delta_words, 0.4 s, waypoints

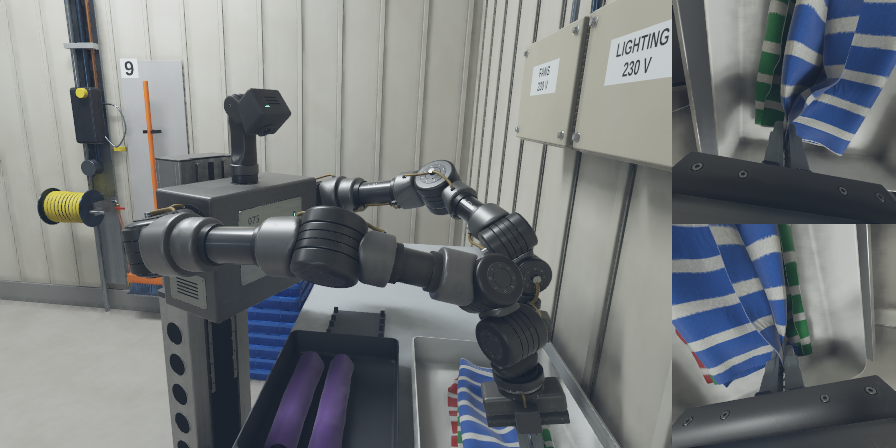R 309 504 546, 26 96 -4, 94 -26 -23, 4. L 372 499 783, 0 100 0, -97 0 24, 4. Base. Camera 558, 0 25 97, 100 -1 0

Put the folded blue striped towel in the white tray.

R right 6 down 4 near 3 tipright 1 open 2 L right 7 down 5 near 1 tipright 1 close 4 B500500500
